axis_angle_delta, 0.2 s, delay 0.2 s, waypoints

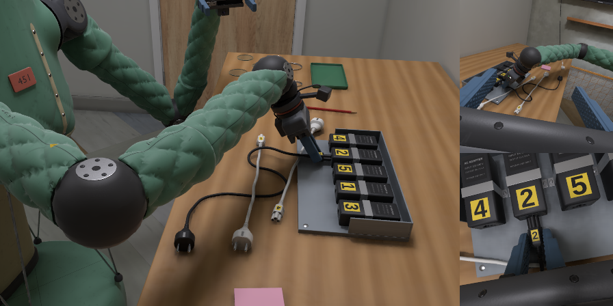R 823 32 33, 51 7 -86, 13 -99 0, 20. L 562 278 279, 47 -88 -7, -88 -47 -4, 110. Camera 853 -899 576, -20 83 -51, 97 24 1

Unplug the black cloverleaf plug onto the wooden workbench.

right position: -2.6 -0.4 0.8; rotation: -0.12 0.98 -0.13 0.5; gripper: 0.0
left position: 0.0 0.0 0.0; rotation: 0.55 -0.46 0.70 0.1
